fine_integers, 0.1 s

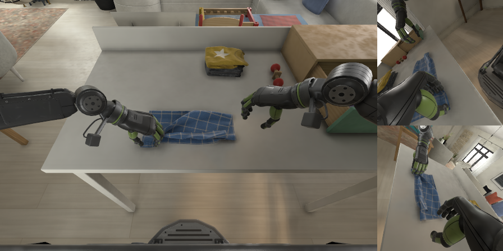R 417 -198 964, 5 5 -100, 61 79 7, 42, tips 15 18 125, 21 75 125, 4 76 125, -13 76 122, -27 78 109. L 394 133 870, 0 -1 -100, -7 100 -1, 34, tips 15 -22 125, 21 -71 126, 4 -72 125, -13 -72 121, -28 -74 109. Base. Head 0 54. Camera 95 0 1378, 59 0 -81, 0 -100 0
41651,-19763,96427,10077,29460,1013,4241,1534,1793,12452,2111,7505,12533,394,7564,12481,-1253,7592,12164,-2708,7812,10898,39386,13296,86991,-1106,31368,-205,3421,1463,-2235,12464,2101,-7139,12576,432,-7173,12539,-1277,-7189,12126,-2764,-7377,10936,0,0,0,-5,9415

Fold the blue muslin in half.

41658,-19762,96423,10079,29460,1012,4237,1539,1784,12437,2107,7505,12531,399,7586,12546,-1214,7582,12133,-2709,7828,10897,39379,13271,86297,-1105,31366,-197,3427,1480,-2236,12469,2150,-7175,12580,435,-7170,12539,-1274,-7211,12111,-2741,-7303,10959,10,9,-1,0,9411
